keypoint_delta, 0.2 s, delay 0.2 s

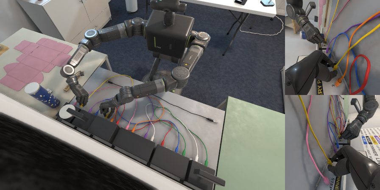R -421 750 359, -25 76 -60, 92 -1 -38, 1, tips 17 36 124, 16 59 125, 7 45 63, -10 43 57, -22 42 51. L -245 748 277, -27 77 -58, 90 -1 -43, 2, tips 16 -35 124, 16 -58 125, 7 -45 63, -10 -43 57, -22 -42 51. Base. Camera 789, -3 87 49, 100 3 0

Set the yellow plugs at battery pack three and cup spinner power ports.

R498500496504501498496501502t501523491i504477490m500500500r500500500l500500500 L498501495496499502504499499t501477491i504524490m500500500r500500500l500500500 B500500500
